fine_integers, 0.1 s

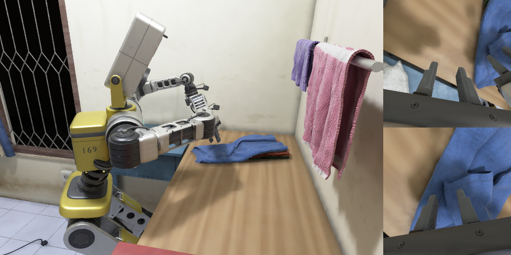R 457 187 58, 38 -5 -92, 60 -75 29, 33. L 424 344 125, 28 -22 -93, -13 -97 19, 33. Base. Camera 69 -918 563, 22 91 -36, 97 -24 1
45680,18721,5834,27290,10185,5158,3259,42446,34440,12525,28918,-1435,4400,3265,0,0,0

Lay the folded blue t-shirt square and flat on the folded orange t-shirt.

45350,18629,7181,27788,9718,4798,3259,42458,34430,12554,28920,-1434,4399,3265,18,11,-2
